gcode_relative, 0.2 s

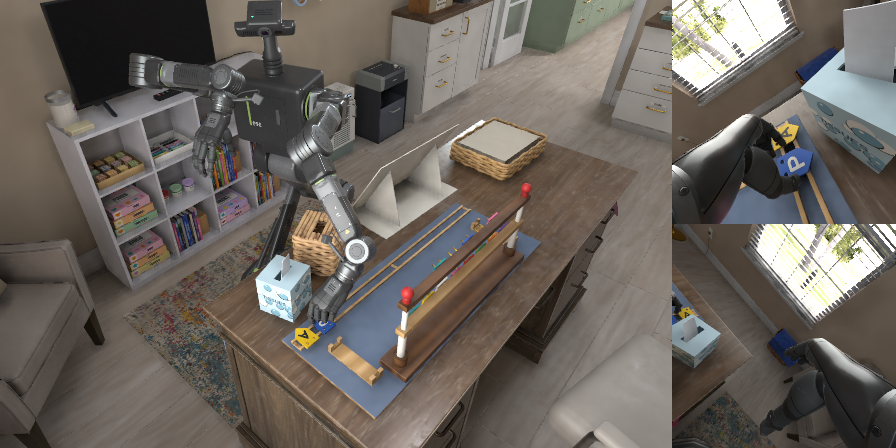R 430 76 1148, 0 0 -100, 100 0 0, 96, tips 15 -12 123, 21 106 124, 4 106 125, -13 107 122, -28 104 102. L 559 444 836, -4 -13 -99, -95 31 0, 31, tips 15 -15 124, 15 -78 125, 7 -43 74, -10 -40 66, -21 -39 59. Base. Camera 1325 866 1838, -70 -35 -62, -43 90 -1

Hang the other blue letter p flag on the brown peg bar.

T2 G91 G1 X-0.7 Y0.2 Z-11.9 A0.0 B0.0 C0.0 S31.3
